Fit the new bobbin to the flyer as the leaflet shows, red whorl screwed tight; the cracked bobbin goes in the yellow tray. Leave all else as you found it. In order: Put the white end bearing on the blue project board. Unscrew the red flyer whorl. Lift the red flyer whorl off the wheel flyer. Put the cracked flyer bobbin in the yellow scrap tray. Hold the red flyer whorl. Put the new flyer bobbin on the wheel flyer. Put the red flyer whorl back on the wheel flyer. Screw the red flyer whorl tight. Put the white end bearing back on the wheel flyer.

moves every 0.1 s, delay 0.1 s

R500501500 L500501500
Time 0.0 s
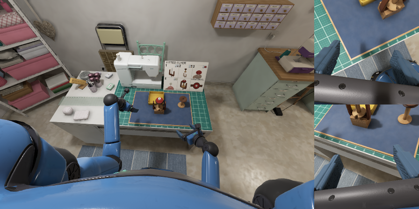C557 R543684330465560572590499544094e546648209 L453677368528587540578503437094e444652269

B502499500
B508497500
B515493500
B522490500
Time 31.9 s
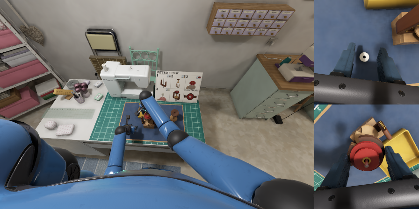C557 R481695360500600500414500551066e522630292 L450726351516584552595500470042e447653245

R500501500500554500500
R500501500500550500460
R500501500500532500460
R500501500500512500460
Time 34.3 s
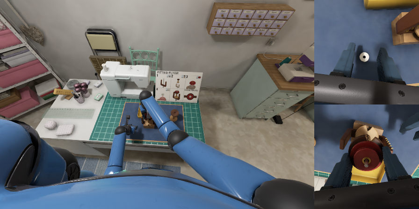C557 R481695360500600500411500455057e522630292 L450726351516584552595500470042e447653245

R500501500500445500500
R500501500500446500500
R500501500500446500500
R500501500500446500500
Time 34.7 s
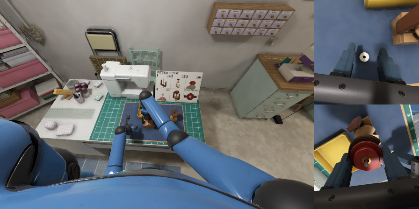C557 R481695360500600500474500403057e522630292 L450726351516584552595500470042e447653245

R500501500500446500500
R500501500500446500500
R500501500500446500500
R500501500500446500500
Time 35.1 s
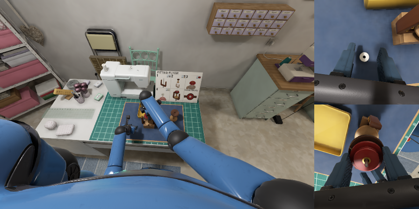C557 R481695360500600500545500411057e522630292 L450726351516584552595500470042e447653245

R500501500500445500500
R500501500500446500500
R500501500500446500500
R500501500500449500500
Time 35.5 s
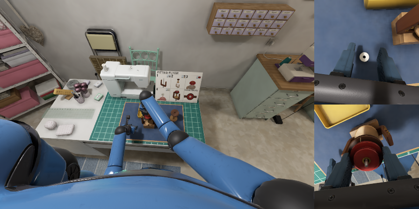C557 R481695360500600500599500484057e522631291 L450726351516584552595500470042e447653245

R500501500500469500500
R500502501500490500500
hold
R500502500
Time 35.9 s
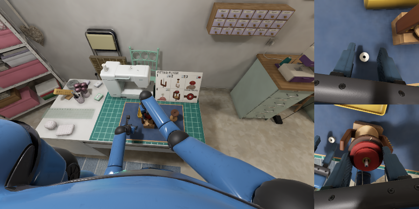C557 R481695360500600500595500532057e522630292 L450726351516584552595500470042e447653245

R500502500500500500510
R500502500500500499509
hold
R500502500500500500500
hold
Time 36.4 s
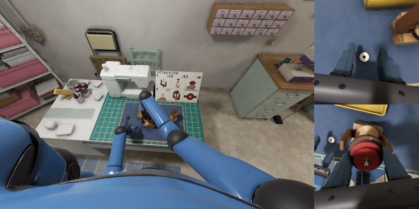C557 R481695360500600500595500532060e522630292 L450726351516584552595500470042e447653245

hold
R500500500500504500500
R500500500500523500500
R500501500500543500500
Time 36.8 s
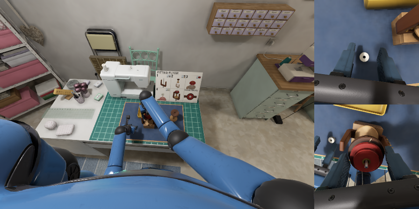C557 R481695360500600500595500531066e522630292 L450726351516584552595500470042e447653245

R500501500500552500500
R500501500500554500500
R500501500500554500500
R500501500500555500500
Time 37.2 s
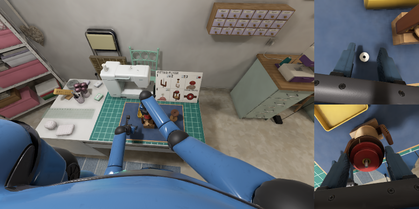C557 R481695360500600500591500458066e522630292 L450726351516584552595500470042e447653245

R500501500499554500500
R500501500499554500500
R500501500500554499500
R500501500500554499500
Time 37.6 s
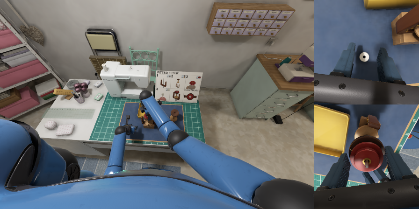C557 R481695360500600499529500404066e522630292 L450726351516584552595500470042e447653245

R500501500500554500500
R500501500500554500500
R500502500500554500500
R499501500500554500500
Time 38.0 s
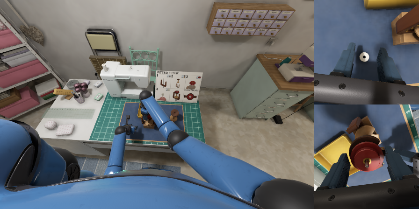C557 R481695360500600500449500414066e522630292 L450726351516584552595500470042e447653245

R500501500500554500500
R500501500500554500500
R500501500500554500500
R500501500500554500500
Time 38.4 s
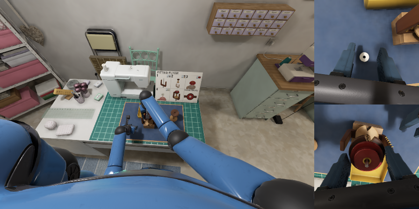C557 R481695360500600500405500470066e522630292 L450726351516584552595500470042e447653245

R500501500500554500500
R500501500500554500500
R500501500500554500500
R500501500500554500500
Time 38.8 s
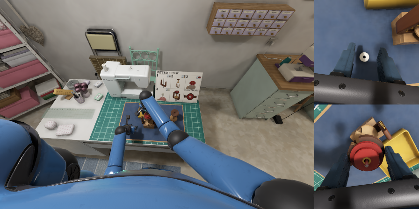C557 R481695360500600500419500559066e522630292 L450726351516584552595500470042e447653245

R500501500500554500500
R500501500500551500460
R500501500500532500460
R500501500500512500460
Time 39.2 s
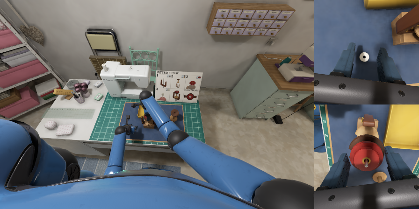C557 R481695360500600500488500599066e522630292 L450726351516584552595500470042e447653245

hold
R500501500500500500460
R500501500500500500490
R500501500500500500490
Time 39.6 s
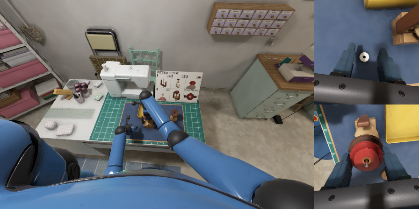C557 R481695360500600500499500600057e522630292 L450726351516584552595500470042e447653245

R499501500500499500490
hold
R500501500500500500500
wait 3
R500501500500477500500
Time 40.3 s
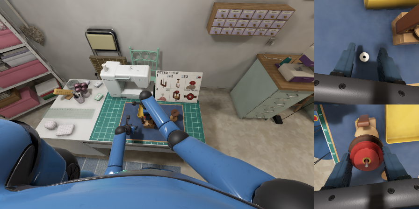C557 R481695360500600500498500600057e522630292 L450726351516584552595500470042e447653245

R500501500500454500500
R500501500500446500500
R500501500500446500500
R500501500500446500500
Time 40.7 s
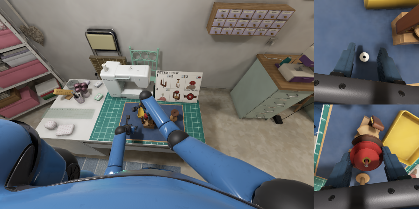C557 R481695360500600500437500578057e522630292 L450726351516584552595500470042e447653245

R500501500500446500500
R500501500500445500500
R500501500500446500500
R500501500500446500500
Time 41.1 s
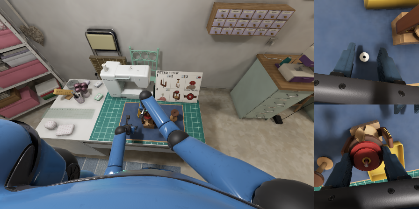C557 R481695360500600500400500505057e522630292 L450726351516584552595500470042e447653245

R500501500500446500500
R500501500500446500500
R500501500500445500500
R500501500500445500500
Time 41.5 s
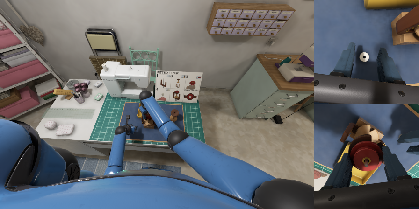C557 R481695360500600500429500429057e522630292 L450726351516584552595500470042e447653245

R500501500500446500500
R500501500500446500500
R500501500500446500500
R500501500500446500500
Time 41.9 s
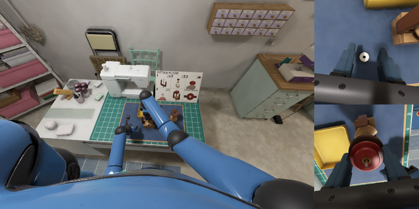C557 R481695360500600500505500400057e522630292 L450726351516584552595500470042e447653245

R500501500500446500500
R500501500500446500500
R500501500500446500500
R500501500500445500500
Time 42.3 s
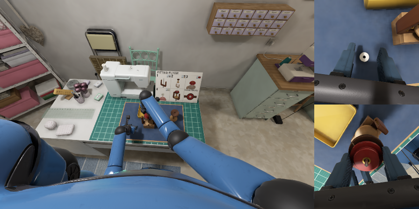C557 R481695360500600500577500437056e522630292 L450726351516584552595500470042e447653245

R500501500500445500500
R500501500500446500500
R500501500500450500500
R500499500500469500500
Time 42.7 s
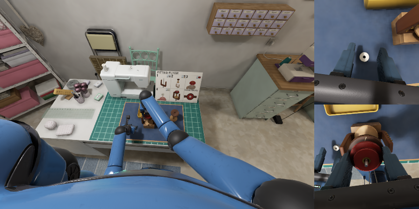C557 R481695360500600500599500515056e522630292 L450726351516584552595500470042e447653245

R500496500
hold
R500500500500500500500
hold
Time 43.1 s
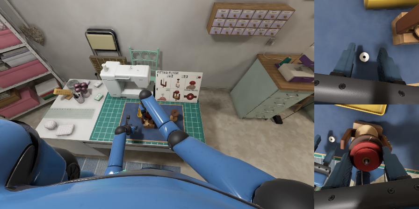C557 R481694360500600500595500532056e522630292 L450726351516584552595500470042e447653245

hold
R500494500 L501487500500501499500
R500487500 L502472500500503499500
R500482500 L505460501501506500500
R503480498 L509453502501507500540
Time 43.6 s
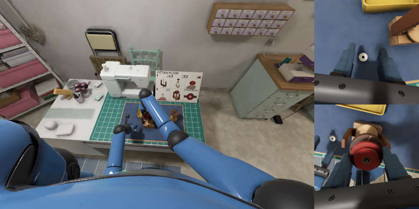C557 R481690360500600500595500532057e522631291 L451720351518584551595500468042e447653243

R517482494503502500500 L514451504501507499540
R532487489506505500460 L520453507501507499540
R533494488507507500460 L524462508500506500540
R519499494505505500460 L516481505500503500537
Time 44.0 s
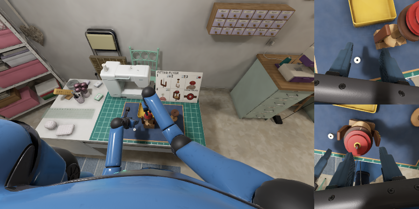C557 R488682357500600505596499529047e528637286 L457698353524583551591500458057e447653243

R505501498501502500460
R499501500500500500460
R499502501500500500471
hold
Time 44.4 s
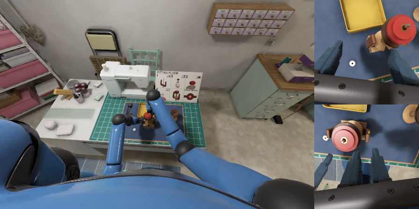C557 R493681356499600509597498525014e530640282 L461693355525583550590500456093e446653245

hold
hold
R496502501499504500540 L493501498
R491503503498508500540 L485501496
